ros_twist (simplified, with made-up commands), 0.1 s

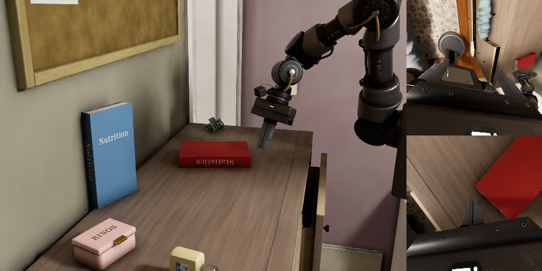R 351 -463 58, 39 -8 -92, 11 -99 13, 0. L 366 69 349, 3 -27 -96, 21 -94 27, 110. Camera 1321 199 458, -70 -64 -31, -67 74 -1

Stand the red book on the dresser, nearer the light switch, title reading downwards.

right_twist: {linear: {x: 0.020, y: -0.030, z: -0.098}, angular: {x: 0.00, y: 0.00, z: 0.00}}
right_gripper: {position: 0.005}
left_twist: {linear: {x: 0.000, y: 0.000, z: 0.000}, angular: {x: 0.00, y: 0.00, z: 0.00}}
left_gripper: {position: 0.110}
